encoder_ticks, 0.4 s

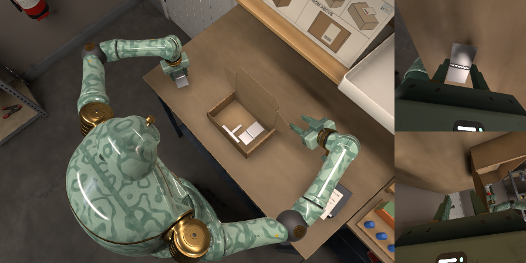R joints 72 33 -47 61 137 -97 142, 617 -165 152, 5 82 -58, -100 8 3, 45. L joints 70 66 -69 111 113 -108 147, 445 346 60, 1 0 -100, 94 -35 1, 49. Torso joints 308. Base. Camera 161 -331 1225, 14 34 -93, 76 -64 -12
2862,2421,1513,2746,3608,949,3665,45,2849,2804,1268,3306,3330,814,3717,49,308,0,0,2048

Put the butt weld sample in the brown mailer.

2862,2422,1513,2747,3608,949,3666,45,2947,2741,1286,3310,3476,659,3566,39,308,0,0,2048
